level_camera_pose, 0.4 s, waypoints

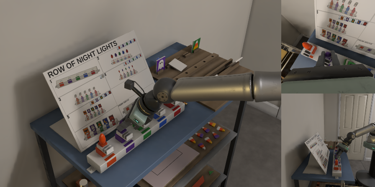R -64 741 802, -62 77 18, 28 1 96, 20. Base. Camera 1703, 0 61 80, 100 0 0
R484685450438577518528501596020 B500500500

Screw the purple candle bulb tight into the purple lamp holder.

R484686450455577545571500571017
